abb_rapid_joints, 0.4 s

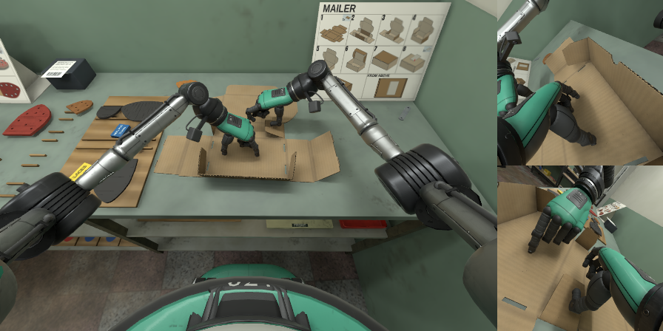R joints 58 16 -40 55 87 -75 -72, 585 -44 30, 1 23 -97, 5 97 23, 31, tips 16 15 107, 16 78 107, 6 43 74, -10 41 66, -21 39 60. L joints 49 26 -49 88 77 -77 -53, 474 22 16, 1 -1 -100, 7 100 -1, 60, tips 16 6 124, 15 -95 126, 6 -44 72, -9 -41 64, -22 -39 58. Torso joints 258. Base. Head 0 50. Camera 118 0 479, 55 0 -83, 0 -100 0
T_ROB_R: MoveAbsJ [57.9,16.4,-40.1,54.8,87.0,-74.9,-72.5], vmax, fine, tool0;
T_ROB_R: g_MoveTo 31.2;
T_ROB_R: Set_thumb [15.9,14.7,107.2];
T_ROB_R: Set_index [15.9,78.3,107.5];
T_ROB_R: Set_middle [5.8,43.4,74.4];
T_ROB_R: Set_ring [-9.7,40.5,65.8];
T_ROB_R: Set_little [-20.9,39.4,59.6];
T_ROB_L: MoveAbsJ [48.7,25.9,-48.5,87.6,76.5,-76.6,-53.0], vmax, fine, tool0;
T_ROB_L: g_MoveTo 60.0;
T_ROB_L: Set_thumb [15.6,5.6,124.1];
T_ROB_L: Set_index [14.9,-95.1,126.1];
T_ROB_L: Set_middle [6.3,-43.7,72.1];
T_ROB_L: Set_ring [-9.5,-40.7,64.1];
T_ROB_L: Set_little [-21.5,-38.9,58.1];
Set_torso [258.5];
Set_base [0.0,0.0,0.0];
Set_head [0.0,50.3];

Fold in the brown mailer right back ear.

T_ROB_R: MoveAbsJ [57.7,14.6,-39.6,51.3,87.6,-73.7,-75.3], vmax, fine, tool0;
T_ROB_R: g_MoveTo 31.7;
T_ROB_R: Set_thumb [15.8,13.1,106.6];
T_ROB_R: Set_index [15.5,78.4,107.3];
T_ROB_R: Set_middle [5.7,43.4,73.9];
T_ROB_R: Set_little [-20.6,39.4,59.6];
T_ROB_L: MoveAbsJ [48.0,25.4,-49.3,85.6,75.8,-75.8,-54.3], vmax, fine, tool0;
T_ROB_L: g_MoveTo 45.5;
T_ROB_L: Set_thumb [15.5,-9.7,125.0];
T_ROB_L: Set_index [15.9,-84.0,126.6];
T_ROB_L: Set_middle [6.3,-43.7,67.1];
T_ROB_L: Set_ring [-9.9,-40.7,59.3];
T_ROB_L: Set_little [-20.8,-40.0,54.5];
Set_head [-0.1,50.3];
